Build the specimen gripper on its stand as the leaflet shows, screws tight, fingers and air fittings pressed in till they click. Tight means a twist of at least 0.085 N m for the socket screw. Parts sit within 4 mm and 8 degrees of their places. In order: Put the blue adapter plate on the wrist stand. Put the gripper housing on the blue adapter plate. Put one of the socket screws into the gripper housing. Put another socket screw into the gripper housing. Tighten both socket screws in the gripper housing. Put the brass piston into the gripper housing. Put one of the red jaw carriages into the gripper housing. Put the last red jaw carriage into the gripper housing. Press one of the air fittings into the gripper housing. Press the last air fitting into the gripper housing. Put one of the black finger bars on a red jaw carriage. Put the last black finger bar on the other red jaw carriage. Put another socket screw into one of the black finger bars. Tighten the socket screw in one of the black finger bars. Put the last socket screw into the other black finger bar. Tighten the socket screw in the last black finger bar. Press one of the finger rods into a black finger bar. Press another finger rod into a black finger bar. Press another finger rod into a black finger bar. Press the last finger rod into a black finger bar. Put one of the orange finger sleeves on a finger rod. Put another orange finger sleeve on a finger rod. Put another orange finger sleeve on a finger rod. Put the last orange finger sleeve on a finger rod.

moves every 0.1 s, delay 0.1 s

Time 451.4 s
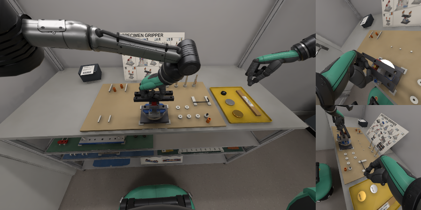C548 R593562337476594476426498567000t509547623i521547623m506544568r490541560l478540554e624525252 L496576328500600499589500454000t518464607i519443608m506457574r490460566l479461560e439510292 E497540

Lt501490493i502511492m500500498r500499498l500500498
Lt501490494i502509494m500500497r500500497
L500500500500501500500t501489495i501510495m500500497r500500497l500500497
L500500501500510500500t501489494i499510494m500500497r500500497
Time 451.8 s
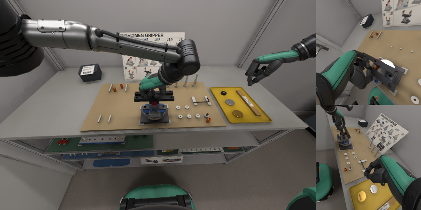C548 R593562337476594476426498567000t509547623i521547623m506544568r490541560l478540554e625525252 L496576327500600499589500454000t518464606i522446607m506457573r490460564l479461558e440510292 E497540

L499501501500529500500t501488494i498511494m500500497l500500498e480492495
L499501501500544500500t503487493m500500497r500499498l500499498
L499501501500551500500i501512492r500499498
L499501501499552500500t503486492i501513492m500499498e456499487
